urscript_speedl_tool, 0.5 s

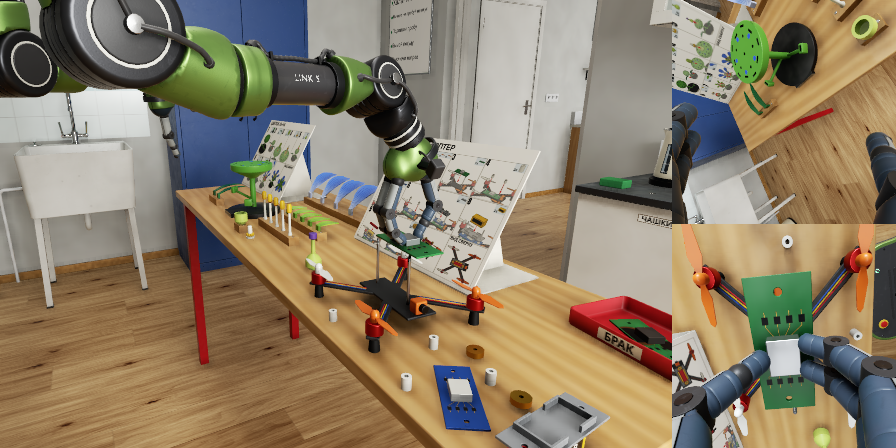R 116 214 700, 0 100 0, -91 0 -41, 22, tips 0 -19 145, 12 19 147, -12 20 146. L -389 83 1196, 21 70 68, -21 72 -66, 126, tips 0 75 145, 12 -74 147, -12 -74 147. Base. Camera 1148, 0 27 96, 100 1 0

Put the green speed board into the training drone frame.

speedl(in_tool([-0.039, 0.003, 0.004, 0.00, 0.01, -0.02]), a=5) # right
rq_move(241) # right
set_thumb([0.000, 0.000, 0.000]) # right
set_index([0.000, 0.000, 0.000]) # right
set_middle([0.000, 0.000, 0.000]) # right
speedl(in_tool([0.000, 0.000, 0.000, 0.00, 0.00, 0.00]), a=5) # left
rq_move(0) # left
set_thumb([0.000, 0.000, 0.000]) # left
set_index([0.000, 0.000, 0.000]) # left
set_middle([0.000, 0.000, 0.000]) # left
set_base([0.000, 0.000, 0.000])
